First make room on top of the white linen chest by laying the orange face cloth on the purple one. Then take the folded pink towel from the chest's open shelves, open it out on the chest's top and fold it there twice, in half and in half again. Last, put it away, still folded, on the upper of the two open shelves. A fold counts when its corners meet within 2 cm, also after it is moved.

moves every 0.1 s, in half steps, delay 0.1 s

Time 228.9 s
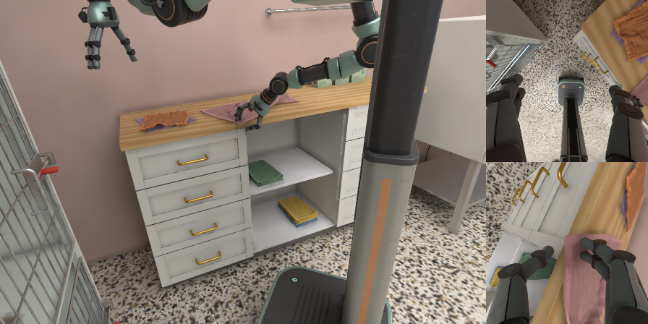C526 R493591531438572532440430539034t500474645i512525647m488525647e599523483 L404516465500600500541500591126t500575645i512426647m488426647e465484422

R494490500t500505500i500495500m500495500
R496490500t500505500i500495500m500495500
R496490500t500505500i500495500m500495500
R496492500t500505500i500495500m500495500
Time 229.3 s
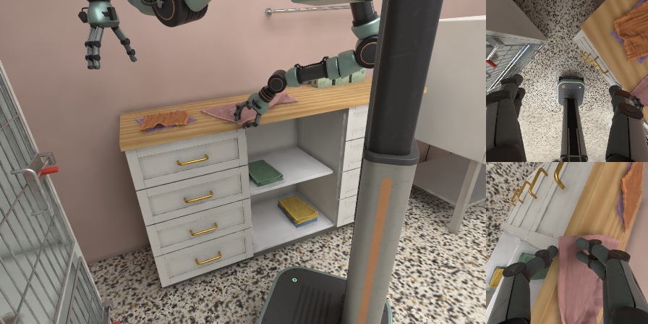C526 R492589531438572532440430539024t500479645i512520647m488520647e599523483 L404516465500600500541500591126t500575645i512426647m488426647e465484422

R496492500t500505500i500495500m500495500
R496492498t500505500i500495500m500495500
R498492498t500505500i500495500m500495500
R502490496t500505500i500495500m500495500
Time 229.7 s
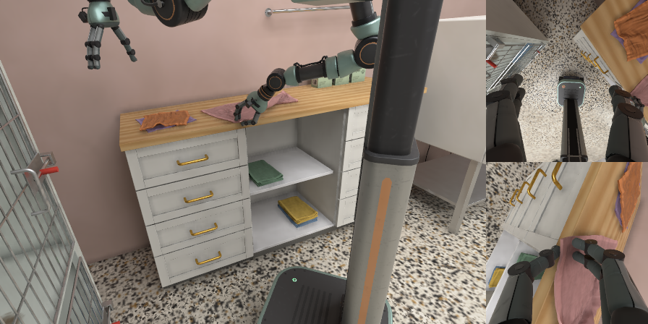C526 R491588531438572532440430539011t500486645i512513647m488514647e598523483 L404516465500600500541500591126t500575645i512426647m488426647e466484422

R504490496t500505500i500495500m500495500
R506492496t500505500i500494500m500495500
R506494496t500505500i500494500m500494500
Rt500505500i500494500m500494500
